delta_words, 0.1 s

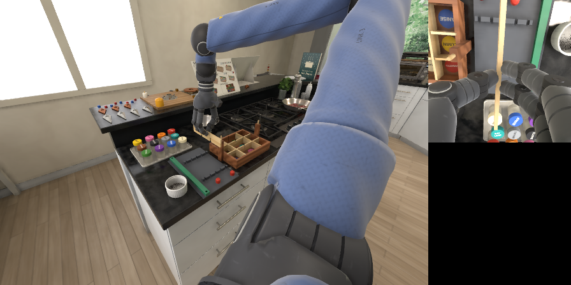R -37 341 665, -3 100 -1, -76 -3 -64, 0, tips 0 -13 175, 15 10 177, -15 10 177. Base. Head -59 31. Camera 544, 0 52 85, 100 0 0

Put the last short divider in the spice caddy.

R right 49 up 11 away 40 tipnear 1t500523488i500482491m500481491 B500500500
